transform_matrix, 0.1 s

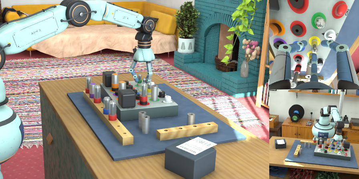R 666 145 112, 0 -2 -100, 90 -43 1, 46, tips 0 -31 147, 27 16 146, -27 16 147. Base. Camera -72 -1504 646, 37 88 -31, 92 -38 1
matrix: 0.433 0.901 0.000 0.666 0.901 -0.433 -0.019 0.145 -0.017 0.008 -1.000 0.112; gripper: 0.046; thumb: 0.000 -0.031 0.147; index: 0.027 0.016 0.146; middle: -0.027 0.016 0.147
base: 0.000 0.000 0.000

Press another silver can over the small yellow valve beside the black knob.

matrix: 0.433 0.901 0.001 0.665 0.901 -0.433 -0.018 0.142 -0.016 0.009 -1.000 0.136; index: 0.028 0.016 0.146
